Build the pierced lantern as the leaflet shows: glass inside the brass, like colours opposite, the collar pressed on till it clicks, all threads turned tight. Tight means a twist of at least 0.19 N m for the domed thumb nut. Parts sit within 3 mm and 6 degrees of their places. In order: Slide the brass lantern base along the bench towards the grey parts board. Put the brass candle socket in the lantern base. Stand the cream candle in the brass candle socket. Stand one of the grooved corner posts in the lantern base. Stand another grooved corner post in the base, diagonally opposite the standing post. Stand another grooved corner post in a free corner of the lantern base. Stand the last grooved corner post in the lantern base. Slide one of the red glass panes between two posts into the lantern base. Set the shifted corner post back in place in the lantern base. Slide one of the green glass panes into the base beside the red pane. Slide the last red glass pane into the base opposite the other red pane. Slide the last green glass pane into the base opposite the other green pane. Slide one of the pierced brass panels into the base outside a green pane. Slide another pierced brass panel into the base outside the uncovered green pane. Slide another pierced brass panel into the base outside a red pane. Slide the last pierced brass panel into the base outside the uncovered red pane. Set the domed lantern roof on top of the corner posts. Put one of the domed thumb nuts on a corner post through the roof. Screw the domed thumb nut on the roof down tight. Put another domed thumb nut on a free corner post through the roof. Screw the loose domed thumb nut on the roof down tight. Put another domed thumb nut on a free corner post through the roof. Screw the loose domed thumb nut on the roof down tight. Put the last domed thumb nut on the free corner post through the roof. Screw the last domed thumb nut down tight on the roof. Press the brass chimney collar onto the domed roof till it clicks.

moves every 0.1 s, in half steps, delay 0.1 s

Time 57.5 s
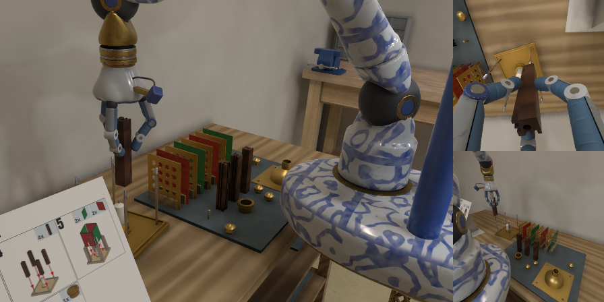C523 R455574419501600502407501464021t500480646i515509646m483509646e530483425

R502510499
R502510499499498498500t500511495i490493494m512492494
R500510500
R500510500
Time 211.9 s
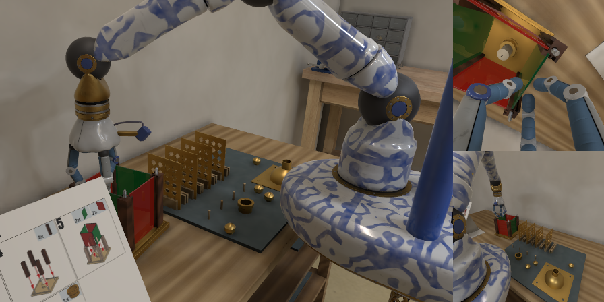C523 R441596424500600501462501408018t500483646i514508646m485508646e513497438

R516418533500504500500
R528430554500506500500
R539460574500508500500
R546492589499508498500
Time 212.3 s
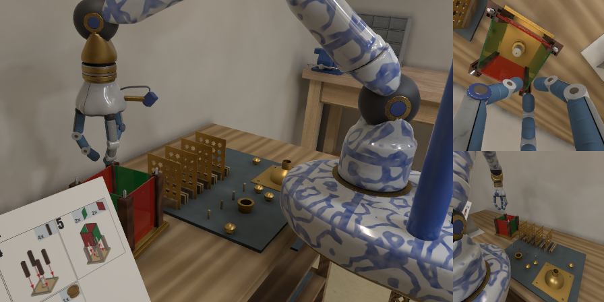C523 R445581433499600501459501409018t500483646i514508646m485508646e522488443

R547516593499508498500
R546528592499508498500
R546532589500510500500e519488526
R546532589502510499500
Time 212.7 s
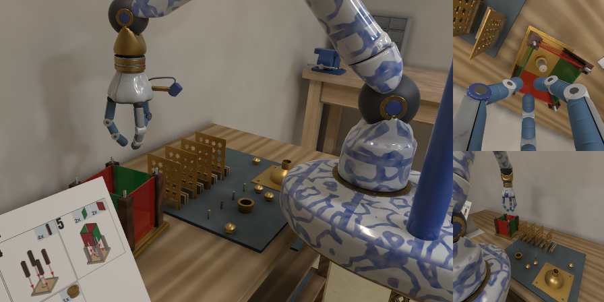C523 R453584450499600500454500411018t500483646i514508646m485508646e527485449

R542528581502508499500
R535524569500506500500
R526522548500504500500
R515518529
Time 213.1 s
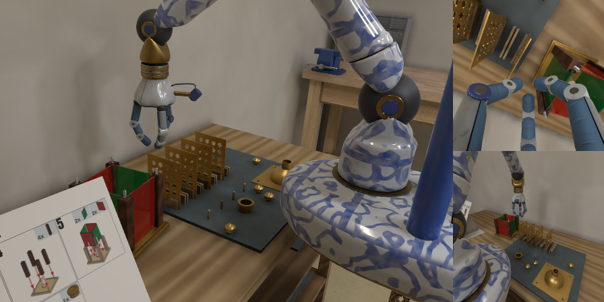C523 R463590469499600500448500414018t500483646i515508646m485508646e530484456

R506510513
R501504504
hold
hold
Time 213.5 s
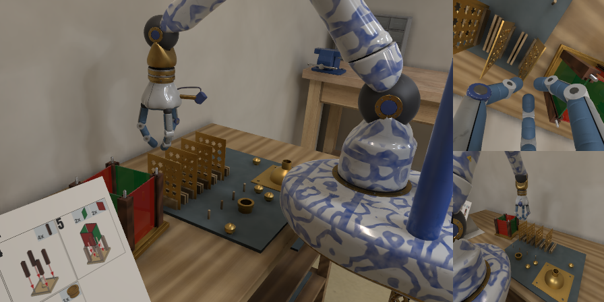C523 R464593471500600500448500414018t500483646i515508646m485508646e530484456

R503510500
R507524499500502500500
R507536499499502498500
R504538499
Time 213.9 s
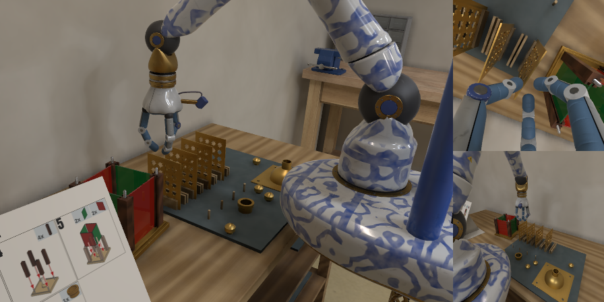C523 R465597471500600500448500415018t500483646i515508646m485508646e528485457

R503534500
R500524500
R500512500
R500504500
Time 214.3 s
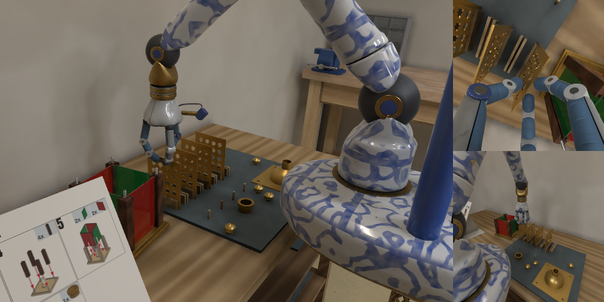C523 R465603471500600500447500415018t500483646i515508646m485508646e526488458

hold
hold
Rt500503500i499499500m502499500
Rt500505500i497498500m504498500
Rt500505500
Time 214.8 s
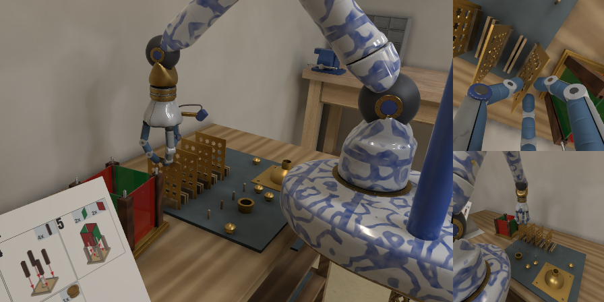C523 R465603471500600500447500415014t500485647i514508646m487508646e526488458

Rt500505500i496498500m504498500
Rt500505500i496498500m504498500
Rt500505500m504498500
Rt500499500i496498500m504497500
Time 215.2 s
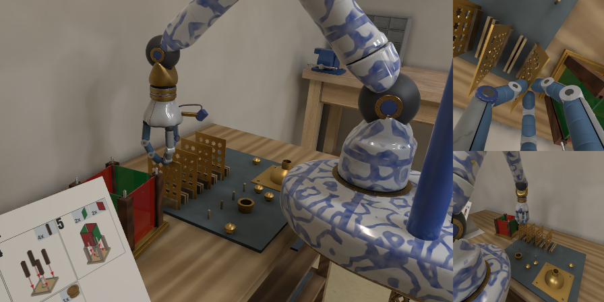C523 R465603471500600500447500415005t500491647i510506647m491506647e526487458

Rt500499500i501500500m505497500
Rm505496500
Rt500511495i490494494m510493493
Rt500519490i479488486m519488484
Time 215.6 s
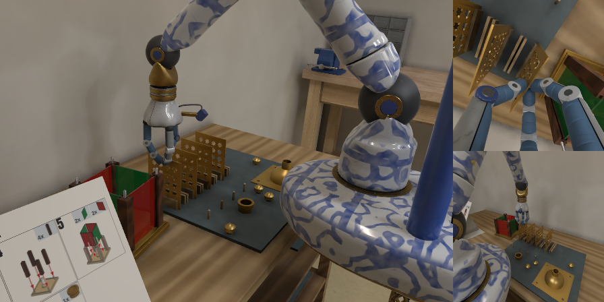C523 R465603471500600500447500415002t500490647i509505646m495504647e526488458

Rt500525484i473484478m525484475
Rt500523485m525484477
Rt500523485
Ri475485480
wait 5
R500496500
hold
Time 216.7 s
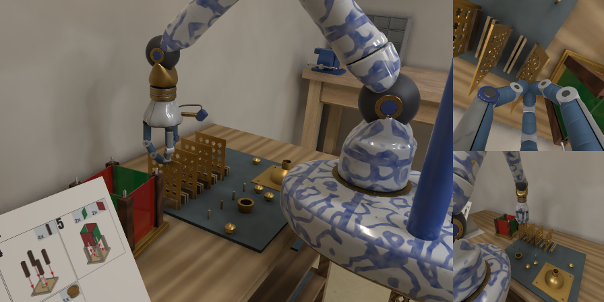C523 R465603471500600500447500415000t500492646i506504645m496504646e526488458

hold
hold
R500480500
R500456500
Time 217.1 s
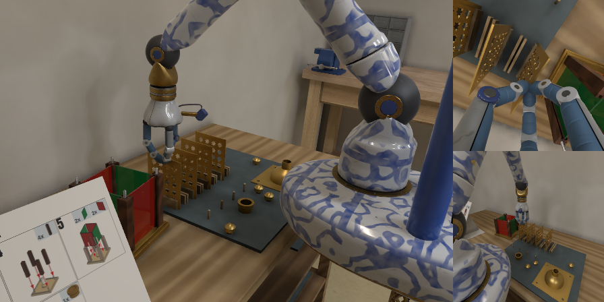C523 R465601471500600500447500415000t500492646i506504645m496504646e527487458

R500428497
R498408491501498502500
R491398476502494506500
R486400460505492509500
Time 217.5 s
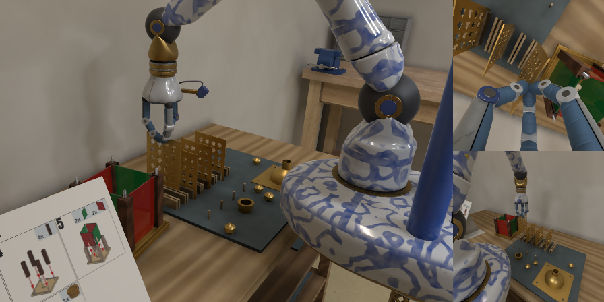C523 R464583469498600501449500414000t500492646i506504645m496504646e535480454

R480406444507488512500
R476416432508486514500
R476426429507484515500
R478442438507486515500
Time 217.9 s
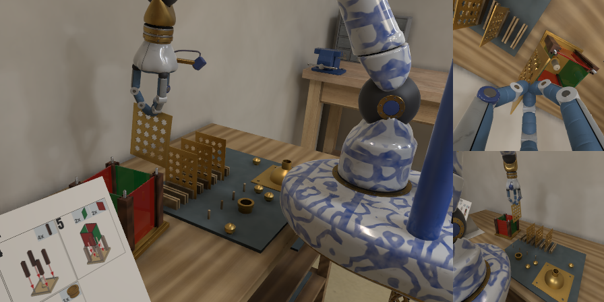C523 R460567457489599506457500410000t500492646i506504645m496504646e542475449

R486478460505492509500
R494510479503496503500
R497516493
hold
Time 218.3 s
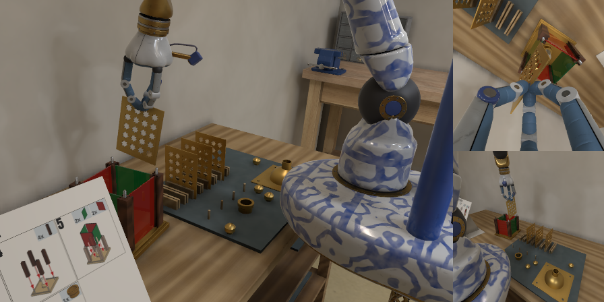C523 R457564450483598508462501408000t500492646i506504645m496504646e544474445

R501500502
hold
hold
hold
R502500499
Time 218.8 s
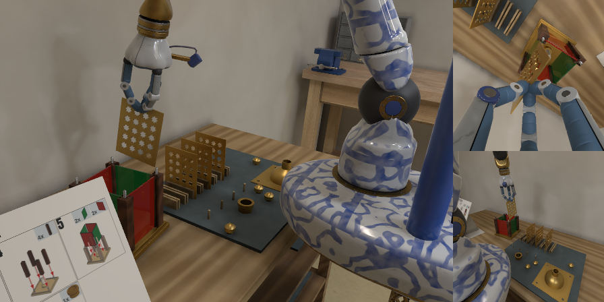C523 R457564450483598508462501408000t500492646i506504645m496504646e544474445

R502504499501498502500
R501508502
R501508502
R501508502501500502500
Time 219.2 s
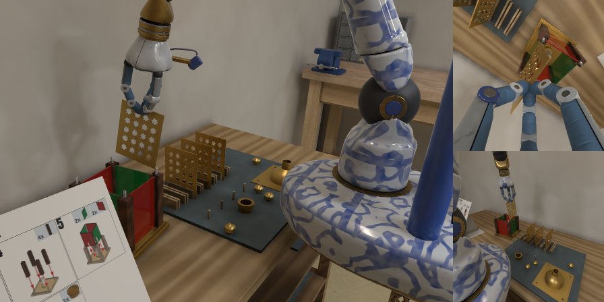C523 R457566450482598508462501407000t500492646i506504645m496504646e544474445

R500508500
R500508500
R500508500
R502508499499500498500
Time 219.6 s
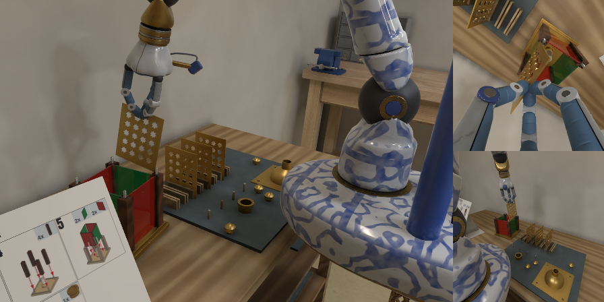C523 R457568450482598509462501407000t500492646i506504645m496504646e544474445

R502504499497500497500
R500502500498500494500
R498502501497500493500
R497502503497500493500
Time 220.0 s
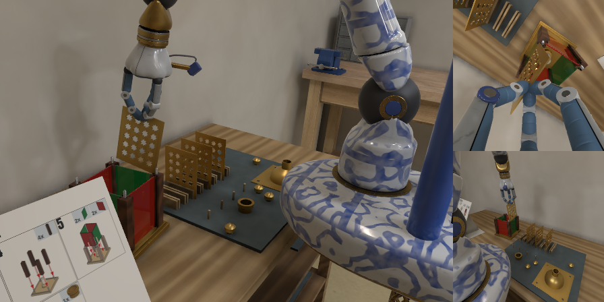C523 R457569450486599507463501407000t500492646i506504645m496504646e541475446

R493502503497500493500
R493502503497500493500
R491504505497500493500
R493506503498500494500
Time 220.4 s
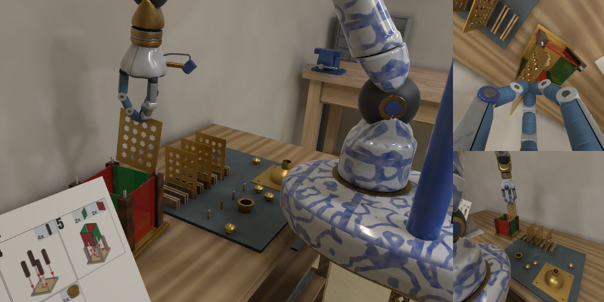C523 R456570451491600504463501407000t500492646i506504645m496504646e537478447

R493506503498500494500
R494508502499500496500
R495510504499500496500
R497506503
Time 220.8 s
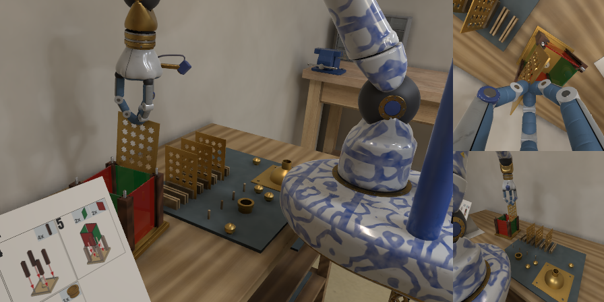C523 R455572451495600503463501407000t500492646i506504645m496504646e534480448

hold
hold
R496506501497500497500
R490514503497500493500
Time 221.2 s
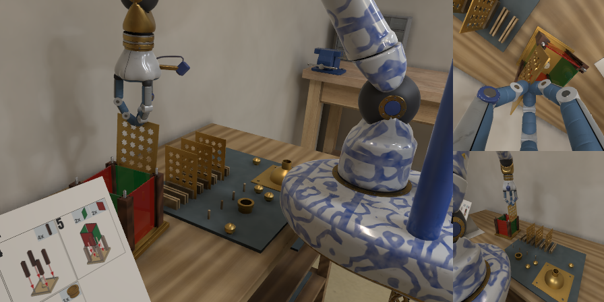C523 R454572451496600502463501407000t500492646i506504645m496504646e532481449

R488528504495498491500
R491542505497498493500
R497560503
R498574501
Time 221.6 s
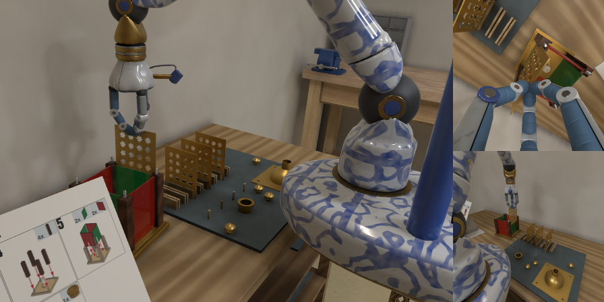C523 R452582452502600500464501407000t500492646i506504645m496504646e526486451

R500574500
R500566500
R502548499
R500532500
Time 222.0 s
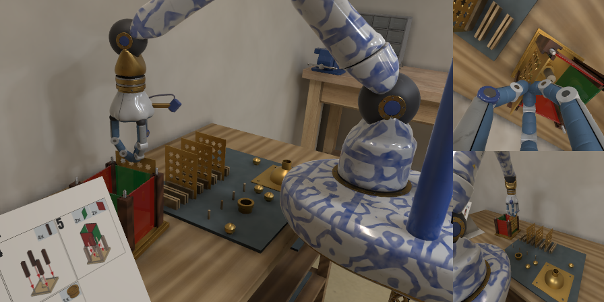C523 R452595452502600500463501407000t500492646i506504645m496504646e521490451

R500516500
hold
hold
Rt500517490i481488486m519488485
Rt500506497i493496496m507495496
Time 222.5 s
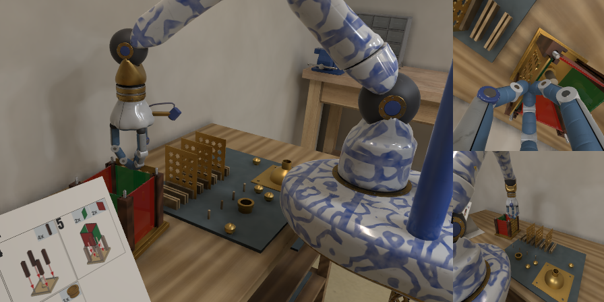C523 R452598452501600500463501407000t500491647i506504645m495504646e520492452

Rt500499500i501500500m499500500
Rt500499500i501500500m499500500
R500500500t500499499i501501499m499501499
Rt500499499i501501499m498501499
Rt500494500i506503501m493504500
